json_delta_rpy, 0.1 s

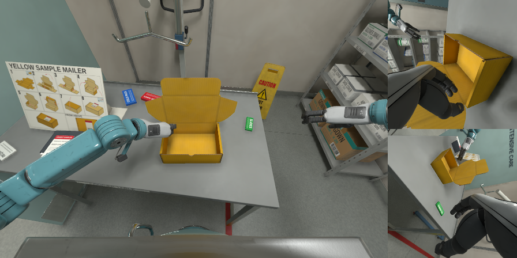R 459 -439 1042, 47 -11 -88, 28 96 3, 72, tips 15 3 124, 21 90 125, 4 90 125. L 482 122 984, 70 9 -70, -7 100 6, 26, tips 15 -26 124, 21 -67 125, 4 -67 125. Base. Head 0 52. Camera 114 0 1452, 61 0 -79, 0 -100 0

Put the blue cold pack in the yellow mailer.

{"base": {"forward": 2.3, "left": 3.3, "turn_left": 0.4}}
